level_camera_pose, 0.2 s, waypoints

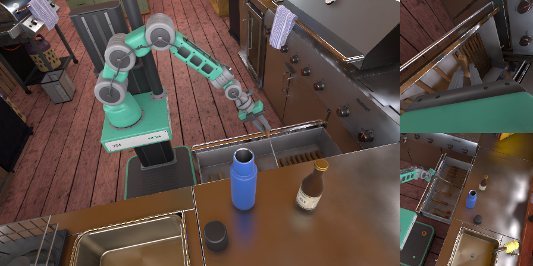R 208 812 776, 55 82 -17, 80 -58 -15, 19. Camera 1523, -9 71 69, 99 13 0
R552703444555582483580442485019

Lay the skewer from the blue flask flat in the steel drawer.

R553707440547585478586450492001
